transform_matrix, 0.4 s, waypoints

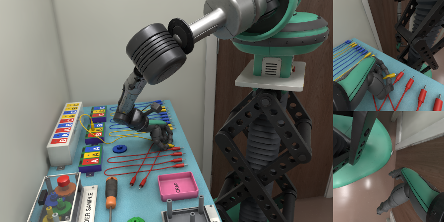R -21 -271 450, -68 -6 -73, 73 -6 -68, 96, tips 15 -12 123, 21 106 124, 4 106 125, -13 107 122, -28 104 102. L 258 214 797, -45 -2 -89, -5 100 0, 0, tips 17 -35 106, 19 -56 108, 7 -43 64, -10 -41 57, -22 -41 53. Base. Camera -103 953 1319, 40 -81 -42, -90 -43 -3
right matrix: 0.004 0.733 -0.681 -0.021 0.997 -0.058 -0.056 -0.271 -0.081 -0.678 -0.731 0.450; gripper: 0.096; thumb: 0.015 -0.012 0.123; index: 0.021 0.106 0.124; middle: 0.004 0.106 0.125; ring: -0.013 0.107 0.122; little: -0.028 0.104 0.102
left matrix: -0.890 -0.047 -0.453 0.258 -0.041 0.999 -0.022 0.214 0.454 -0.001 -0.891 0.797; gripper: 0.000; thumb: 0.017 -0.035 0.106; index: 0.019 -0.056 0.108; middle: 0.007 -0.043 0.064; ring: -0.010 -0.041 0.057; little: -0.022 -0.041 0.053
base: 0.000 0.000 0.000

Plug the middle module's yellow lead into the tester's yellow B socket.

right matrix: 0.004 0.733 -0.681 -0.021 0.997 -0.058 -0.057 -0.270 -0.081 -0.678 -0.731 0.450
left matrix: -0.934 -0.070 -0.350 0.270 -0.070 0.997 -0.015 0.214 0.350 0.011 -0.937 0.842; thumb: 0.018 -0.038 0.105; index: 0.020 -0.052 0.106; middle: 0.007 -0.045 0.064; ring: -0.011 -0.042 0.056; little: -0.021 -0.041 0.052
